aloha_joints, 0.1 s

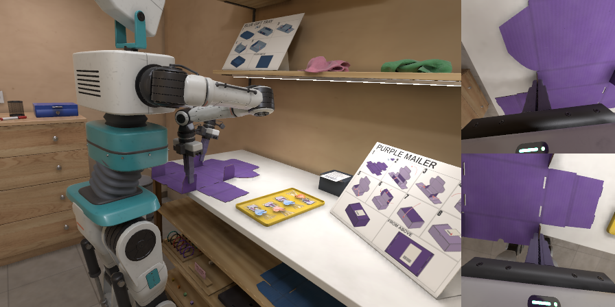R joints 84 15 -110 125 68 -78 114, 281 -31 56, 9 0 -100, 0 -100 0, 2. L joints 80 18 -101 47 100 -89 28, 533 197 45, -29 1 -96, 0 -100 -1, 2. Torso joints 405. Base. Camera -373 -859 459, 71 66 -26, 69 -72 5
[1.403, 0.319, -1.755, 0.822, 1.751, -1.549, 0.488, 0.01, 1.471, 0.268, -1.921, 2.182, 1.181, -1.361, 1.991, 0.01, 0.405, 0.000, 0.000, 0.000]

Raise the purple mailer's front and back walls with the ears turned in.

[1.427, 0.409, -1.759, 1.015, 1.708, -1.478, 0.591, 0.00, 1.470, 0.316, -1.862, 2.062, 1.384, -1.324, 1.778, 0.00, 0.405, 0.000, 0.000, 0.000]
